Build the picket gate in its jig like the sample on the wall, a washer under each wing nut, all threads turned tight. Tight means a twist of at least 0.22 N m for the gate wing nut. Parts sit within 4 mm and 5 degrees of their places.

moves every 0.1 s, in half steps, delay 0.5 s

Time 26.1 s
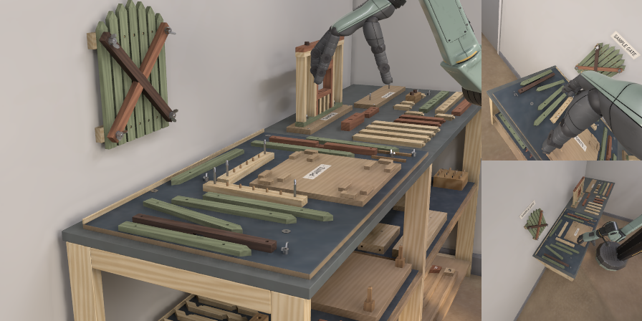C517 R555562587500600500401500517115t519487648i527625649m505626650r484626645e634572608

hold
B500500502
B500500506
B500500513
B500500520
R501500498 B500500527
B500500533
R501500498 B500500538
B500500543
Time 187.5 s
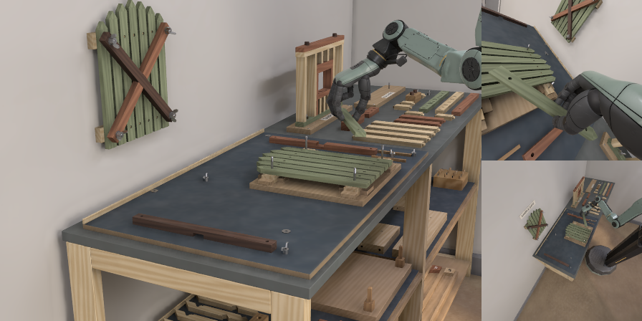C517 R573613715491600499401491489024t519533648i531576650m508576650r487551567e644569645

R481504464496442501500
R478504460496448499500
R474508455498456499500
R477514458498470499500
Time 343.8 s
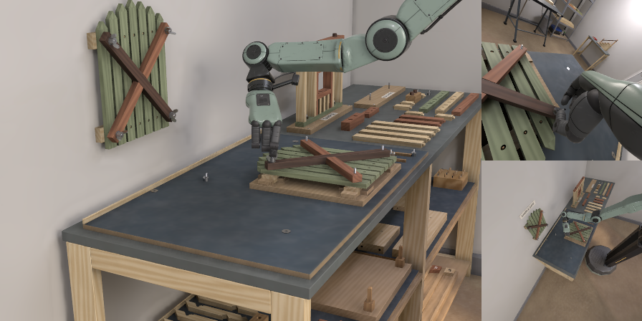C517 R515625655500600500507500400005t522539629i524574630m508552589r487548579e586550654

R502502501500578500500
R502502501500578502500
R502502501500576502500
R502500500500572502500t501500500i500500501
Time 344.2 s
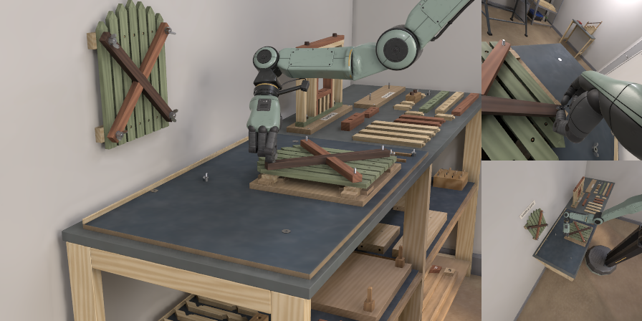C517 R515627655501600500481500402005t522539629i524574630m508552589r487548579e595558652

R502500500500568502500
R502502500500564500500
R502502500502562500500
R502502500502558500500i499500500
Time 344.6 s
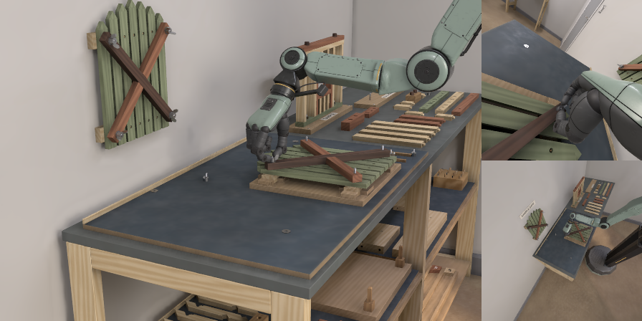C517 R516628656501600500431500428005t522539629i524574630m508552589r487548579e613570645

R502502500502558501500t502501500
R502502500502558501500
R502500500500548500500
R502500500500524500500t503501500i500499500
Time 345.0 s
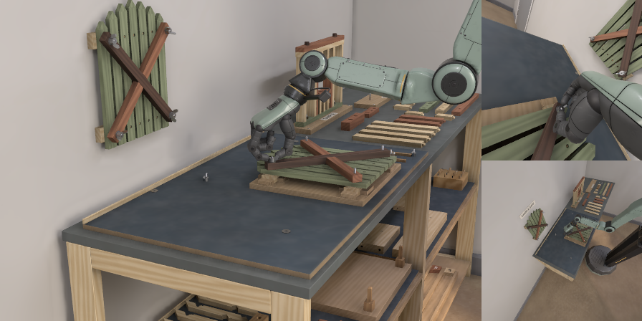C517 R516627656500600499402500479006t521538629i524574631m508552589r487548579e625575637

R500500500502506500500t503501499
hold
Rt503502499i500499499
R500500500500510500500
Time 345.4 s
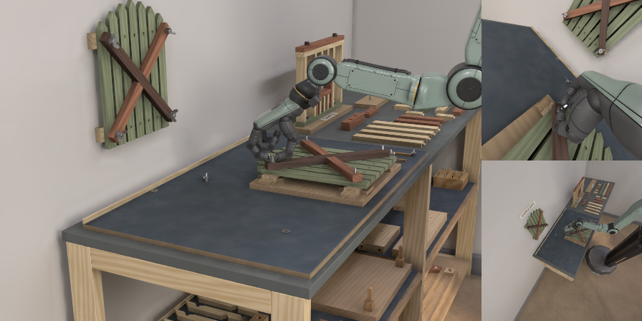C517 R516628656500600500403500523006t521538629i524574631m508552589r487548579e630577633

R502500500500532500500
R501500498500550500500
R501500498500558500500
R501500498500560500500
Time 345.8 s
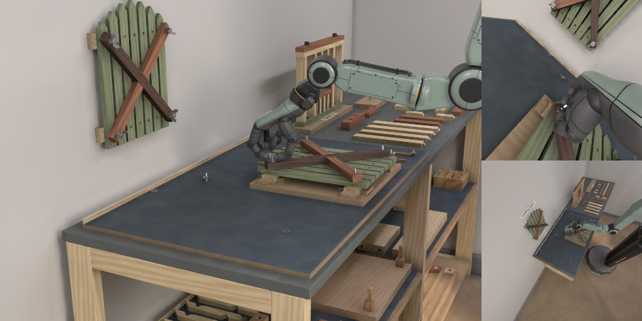C517 R517628656500600500406500533006t522538629i524574631m508552589r487548579e630577632

R501500498502562500500
R501500498501566498500
R501500498500560498500
R500500500500536500500t504503499
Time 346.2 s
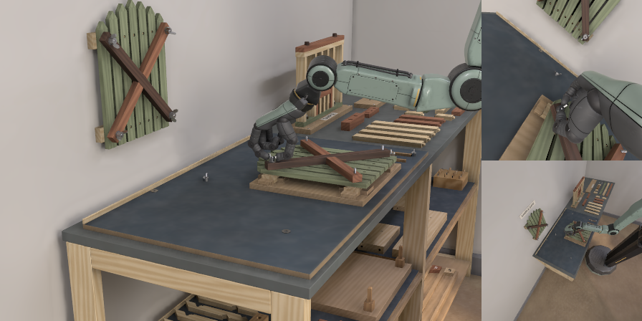C517 R517628656500600500415500553006t522538629i524574631m508552589r487548579e630577630

R500500500i499498499
hold
hold
R502500500500532500500t505503500i500497500
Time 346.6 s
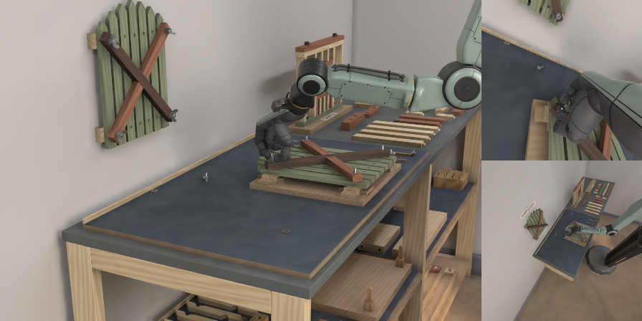C517 R517628656500600500448500585006t521538629i524575631m508552589r487548579e623575628

R501500498500562500500
R500500498500574498500t502503499i500498499
R500500498500574498500t502505498i501496498m500500497r500500498
R499502496501574498500i501495498m500500496r500500496
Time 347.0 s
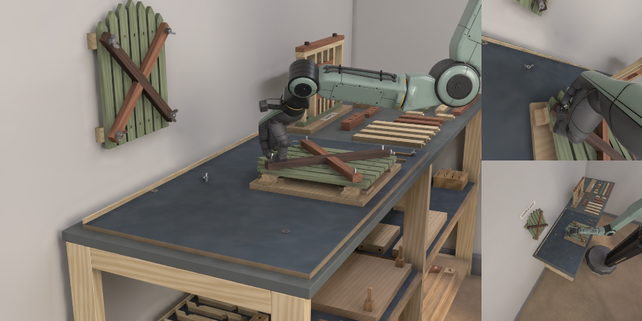C517 R517628656500600500462500592006t521538629i524575631m508552589r487548579e619574627

R501500498501570498500t504505498
R501500498500544498500t504506498i500494498m500500496r500500496
Rt505506498m500500496r500500497
R503500497500504500500i500495498r500500497
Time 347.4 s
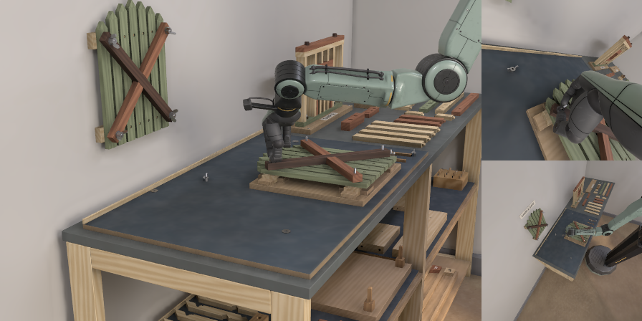C517 R517628655499600500497500600006t520538629i524574631m508552589r487548579e609570626

Rm500500496r500501497
Rt506505498m500500496r500501497
R503500497498496500500i500496498r500501497
R504498499498468500500m500501498r500501498
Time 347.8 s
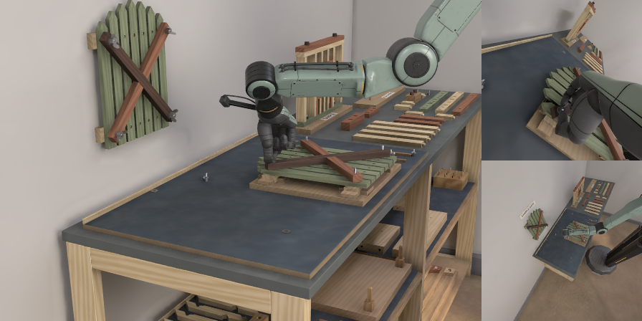C517 R517628655500600501542499591007t517537629i525575631m508552585r487548575e594561626

R502494500500438500500r500502499
R502490501500424500500
R500488502500420500500
R499488504500420502500t501500501i500499500m500500501r500500501
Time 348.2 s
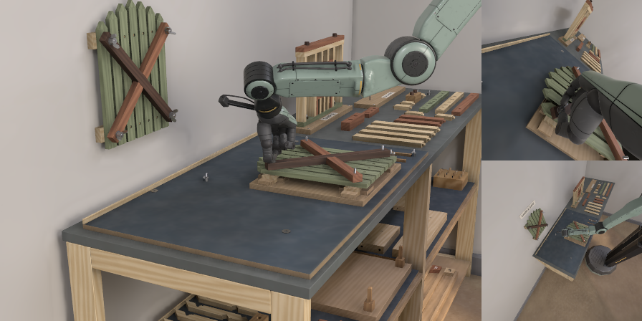C517 R517628655500600501543499590007t517537629i524574631m508553580r487549571e593561626

R499490502500422502500t500497502i499503501m500497510r500496509
R499490502500426502500
R499490502500430502500m500499509r500498508
R499492502500432502500m500502504
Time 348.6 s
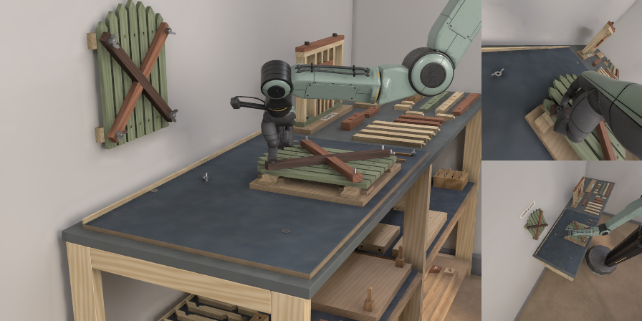C517 R517627655501600500506500600003t522541627i524572630m508553578r487551569e605568626

R499492502499436502500m500501502
R499494502499438502500m500501501
R499494502501438504500
R499496502500440502500
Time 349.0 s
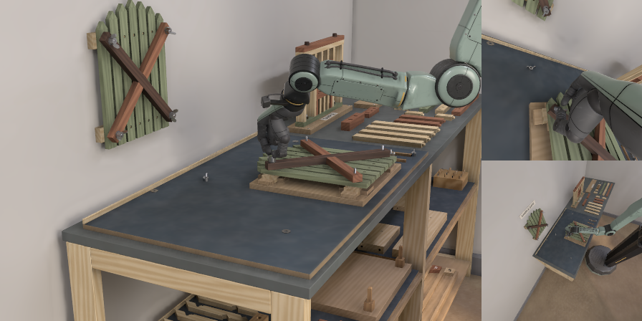C517 R517625656501600500451501587003t522540629i524573630m508551585r487548576e621575628

R498496500499442502500
R498498500499442502500
R497500503500440500500
R496498501500440500500
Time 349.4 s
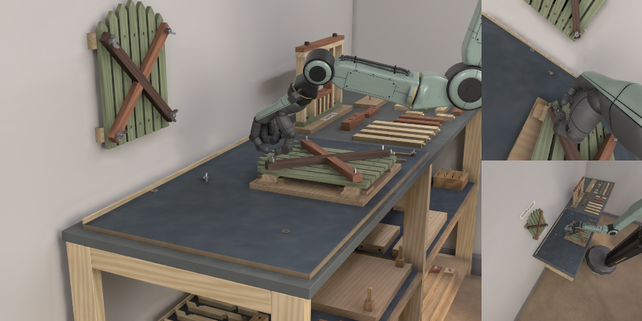C517 R517624656501600500416501554005t522539629i524574630m508552589r487548579e629577630

R498500500498440500500
R498500500498438500500
R498500500500434500500
R500500500500430500500
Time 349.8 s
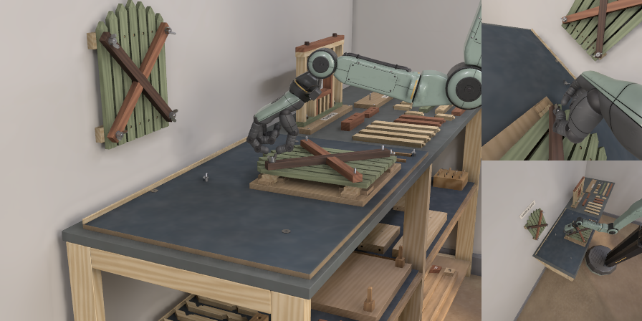C517 R517623656500600500401500512005t522539629i524574630m508552589r487548579e629577633

R500500498500426498500
R498500499500422498500
R498498499500420498500
R500498498500422498500
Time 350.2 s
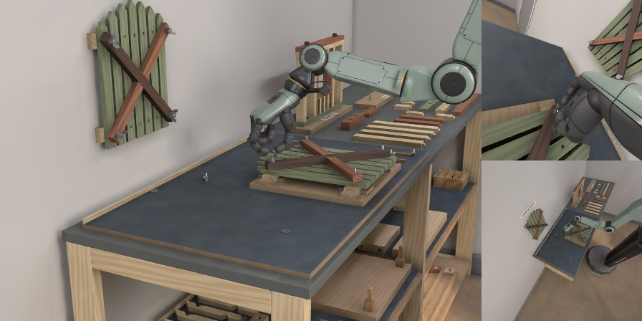C517 R516623656500600500406500466005t522539629i524574630m508552589r487548579e622574639

R500500498500424498500
R500500498500426498500
R500498498500434498500
R500498498500440500500
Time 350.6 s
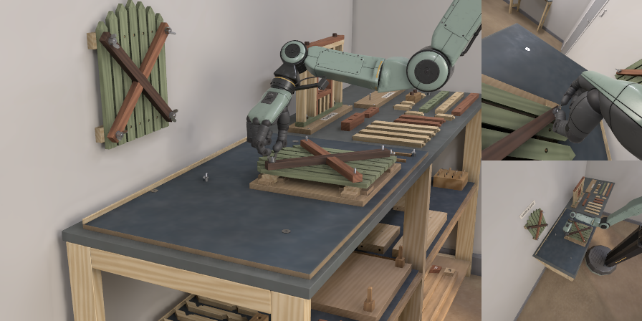C517 R516623656499600500439500421005t522539629i524574630m508552589r487548579e609568647

R501500498502444500500
R502508500502464500500
R500516498
R500520500
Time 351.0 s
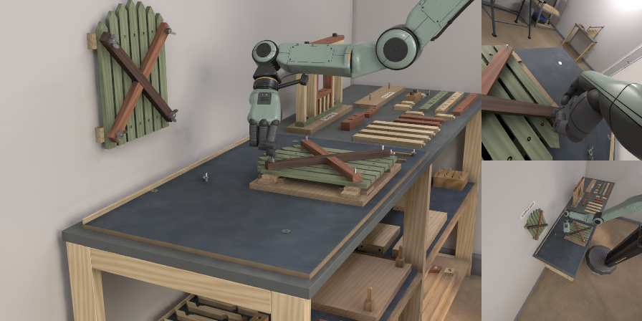C517 R515623655500600500493500400005t522539629i524574630m508552589r487548579e591555653

R500516502
R500510502
R500504500
R500500500500500500500
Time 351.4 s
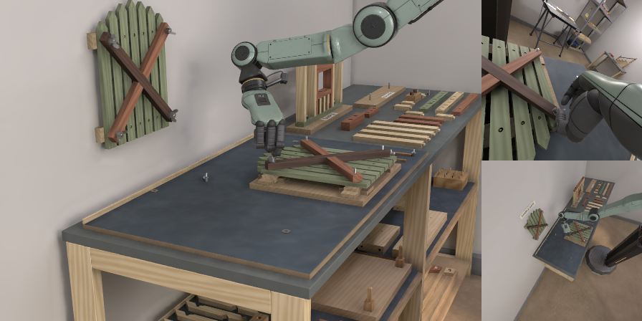C517 R516624655500600500531500405005t522539629i524574630m508552589r487548579e579543654

hold
R500500500500502500500
R498500500500518500500
R498500500500536500500
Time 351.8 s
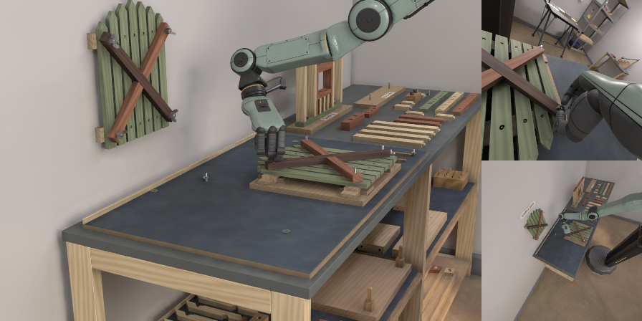C517 R516628655500600500531500405005t522539629i524574630m508552589r487548579e576540655

R502502501500544500500
R502500501500548500500
R500500502500556500500
R500500502500564500500
R500502502500572502500
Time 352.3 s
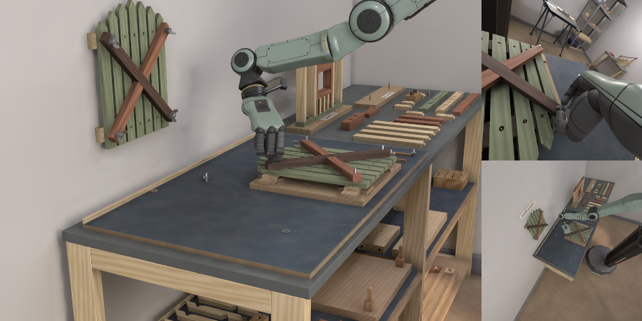C517 R515628655500600500526500403005t522539629i524574630m508552589r487548579e578542655

R500502502500578502500
R500502502500570502500
R499502502500542502500t508502500
hold
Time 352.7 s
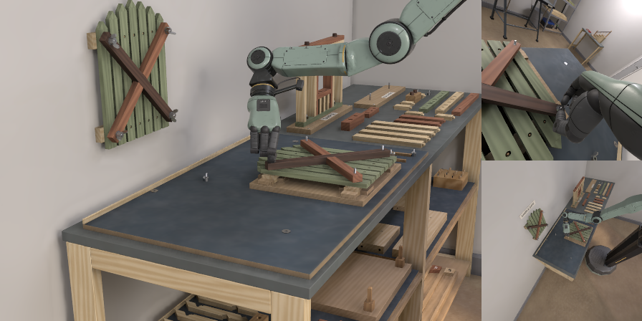C517 R515627655501600500488500401005t522539629i524574630m508552589r487548579e591555653

Rt510503499
Rt511504499i499499500
R499502502500492500500t513501499i499503500
R499500502500462500500t513500499i498504500
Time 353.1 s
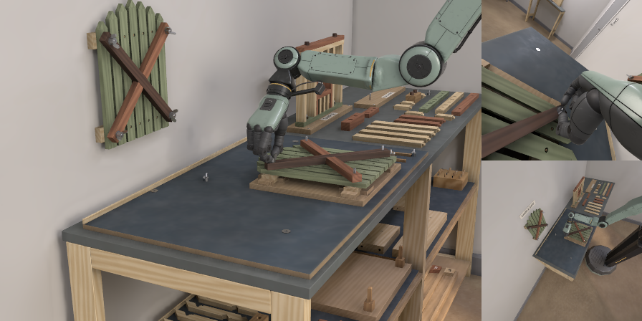C517 R516627655500600500439500421007t515537629i524575631m508552589r487548579e608567647

R498500500500434500500t514500499
R498492499498428500500t511499499i498504501
R499482496500436500500t506500499
R501472496500452500500t504500499i499500500
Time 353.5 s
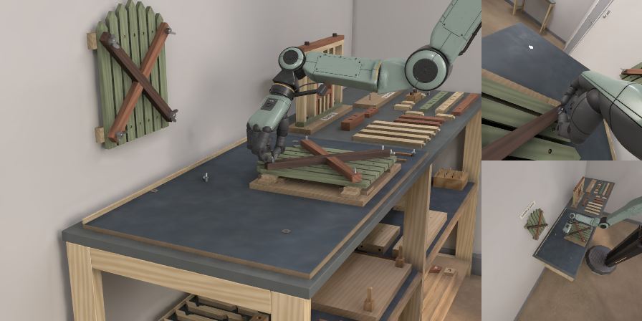C517 R516627655500600500435500424007t516537629i524574630m508552589r487548579e610568646

R501468498500470498500t494499501i500499500
R500474500500484498500t491499501
R500488500
hold
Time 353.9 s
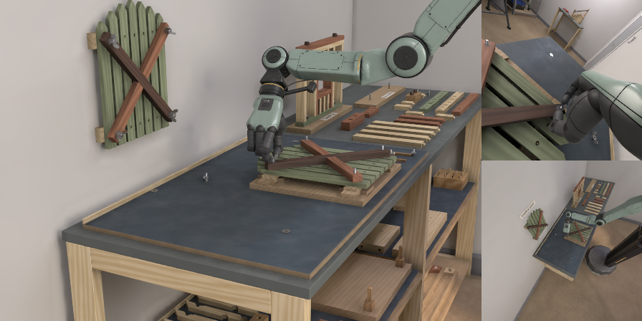C517 R515627656500600500472500404010t529536628i523578630m508552589r487548579e597560652

R500500500
hold
R498490500t500498501i500501500
R494472500
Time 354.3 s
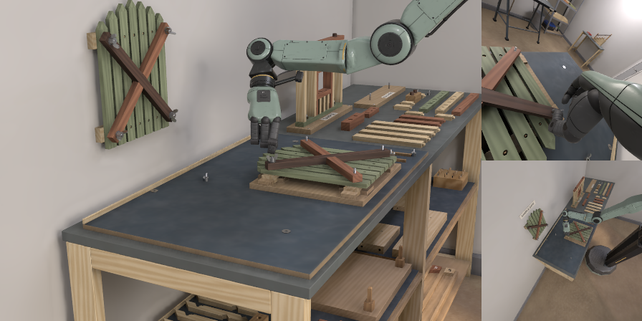C517 R515621655500600500498500400011t527535628i523578631m508552589r487548579e590553653

R481456499t500499500
R462448495500502502500
R438442491502508508500
R419438487502514516500
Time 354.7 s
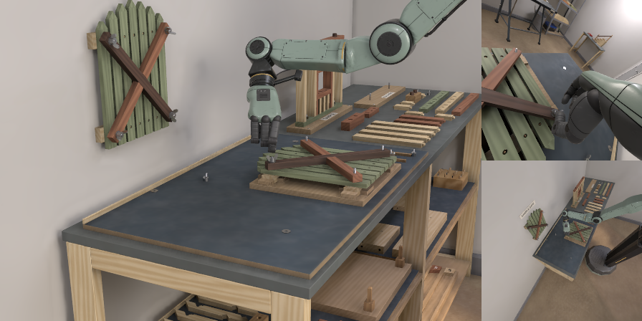C517 R516621655500600499498499400011t523535628i523578631m508552589r487548579e589553653

R410434485502520524500
R406432486503522528500
R405432484505524530500
R403432485505526530500
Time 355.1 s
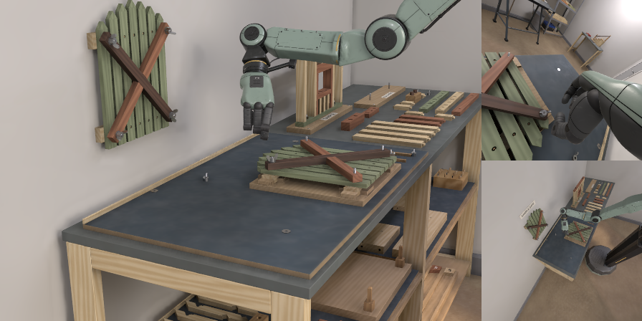C517 R509611655499600500497500400013t523534629i523579631m508552589r487548579e586551654

R403434483507526529500
R401434483510526531500
R403436483509524529500
R407436484511522526500
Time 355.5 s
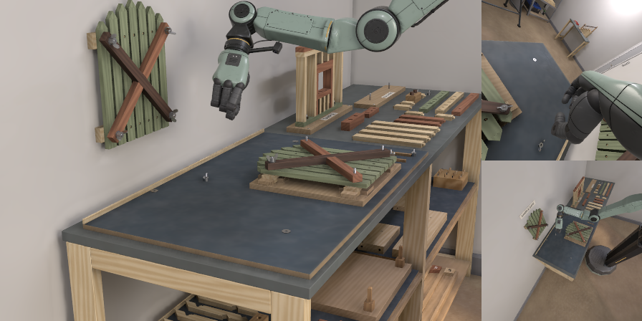C517 R488596652482598504482500402013t523534629i523579631m508552589r487548579e581546653

R416442486510518522500
R429452489506512515500
R445462493504506509500
R460472496
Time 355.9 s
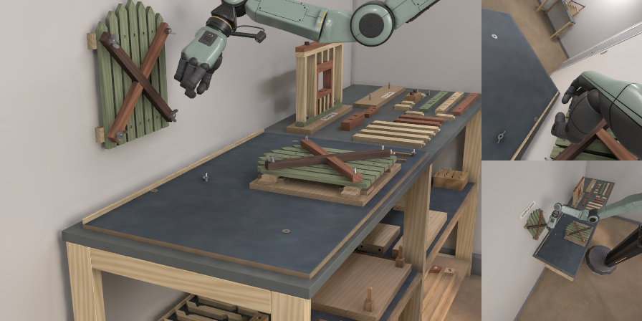C517 R466582649464592515463500407013t523534629i523579631m508552589r487548579e576542648

R477484498
R490494500
R498500500
hold
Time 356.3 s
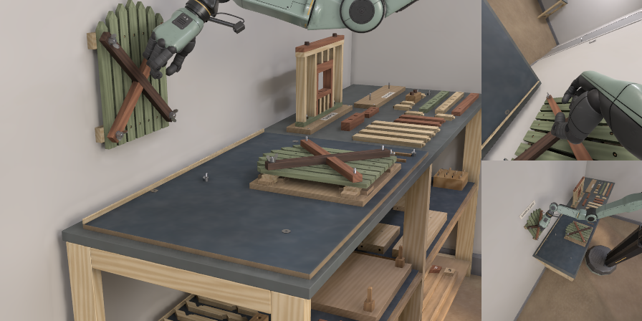C517 R448569646455586524452500412013t523534629i523579631m508552589r487548579e569533644

hold
R500502500
R500508500e502510500
R502518500e502520500
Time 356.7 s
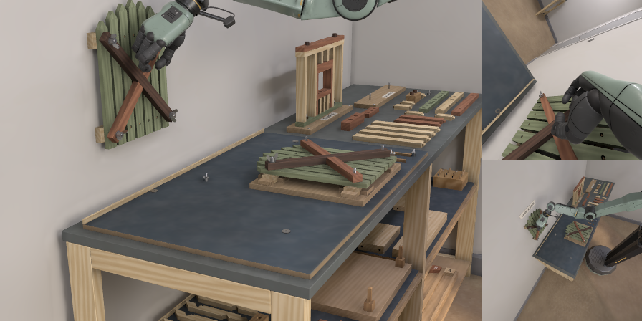C517 R444566646454585525452500412013t523534629i523579631m508552589r487548579e565526644

R502526501e500528500
R500532502e500534500
R498540500e500540500
R500548500e500544500
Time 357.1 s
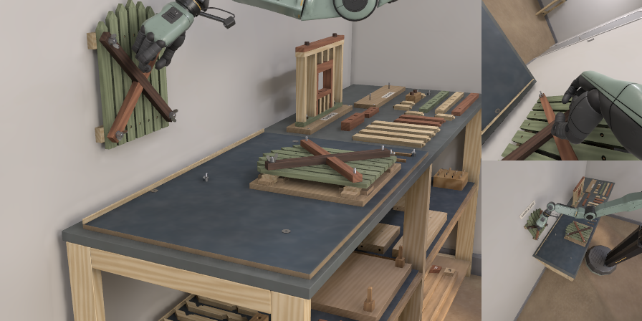C517 R444567646453585525452500412013t523534629i523579631m508552589r487548579e565527644

R500554500e502544500
R500548500e502542500
R500540500e500542500
R500540500e500544500
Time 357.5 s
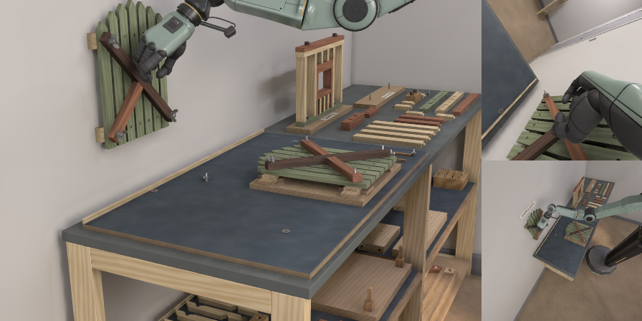C517 R444573646453585525452500412013t523534629i523579631m508552589r487548579e565532644

R500544500e500544500
R500544500e500544500
R500542500e500544500
R502542500e500544500
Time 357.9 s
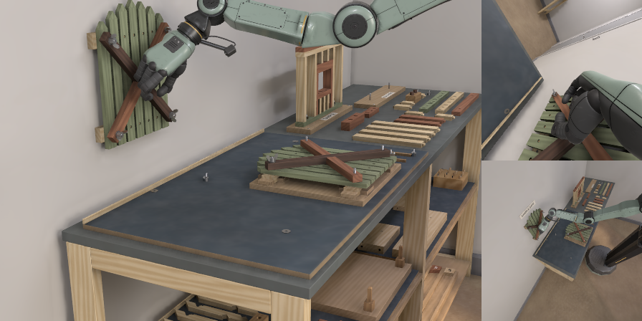C517 R444584646453585525452500412013t523534629i523579631m508552589r487548579e565542644

R502540500e500542500
R500542500e500540500
R500540500e500540500
R500542500e500540500
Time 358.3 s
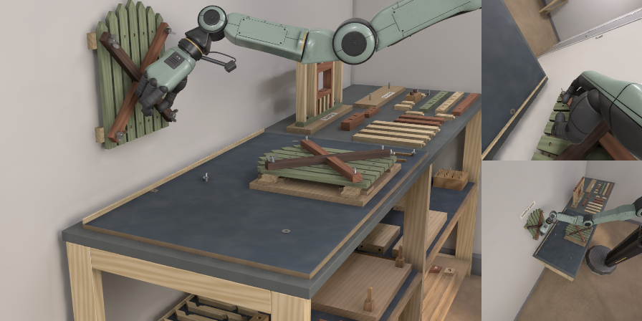C517 R444594646453585525452500412013t523534629i523579631m508552589r487548579e565552644

R500540500e500540500
R500540500e500542500
R500540500e500542500
R500540500e500542500
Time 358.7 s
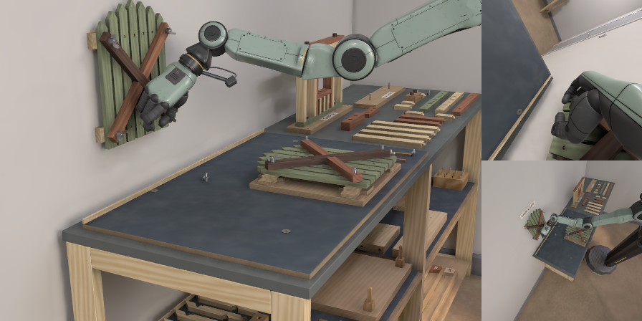C517 R444603646454585525452500412013t523534629i523579631m508552589r487548579e565561644

R500540500e500542500
R500542502e500542500
R500542502e500542500
R500542500e500542500
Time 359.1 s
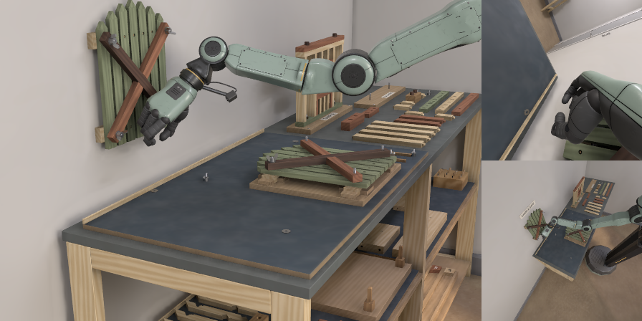C517 R444612646453585525452500412013t523534629i523579631m508552589r487548579e565570644

R500540500e500542500
R500540500e500542500
R500538500e500542500
R500532500e500542500
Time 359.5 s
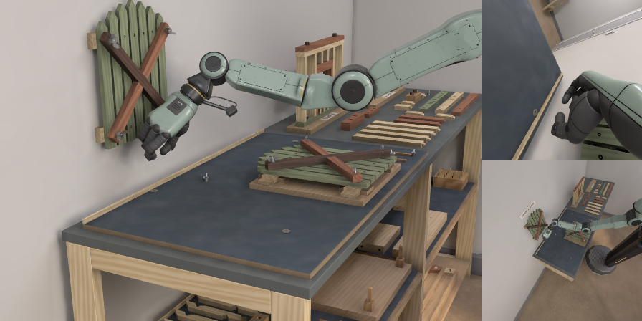C517 R444621646453585525452500412013t523534629i523579631m508552589r487548579e565579644

R500524500e500532500
R502514500e500518500
hold
R500502500
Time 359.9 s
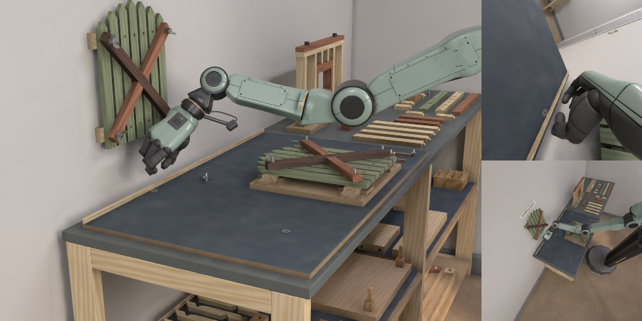C517 R444629646453585525452500412013t523534629i523579631m508552589r487548579e565589644

hold
hold
hold
R491496504
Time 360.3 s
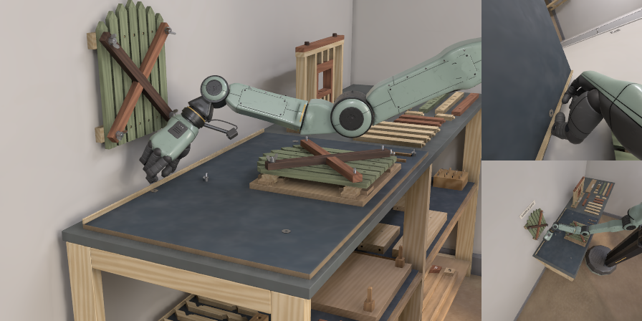C517 R444635646453585525452500412013t523534629i523579631m508552589r487548579e565595644

R482494511
R473490515
R471492517
R480500511
R493512504
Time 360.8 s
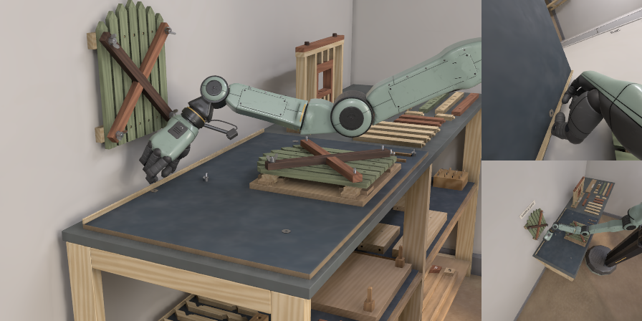C517 R444635646453585525452500412013t523534629i523579631m508552589r487548579e565595644

R498512500
hold
hold
hold
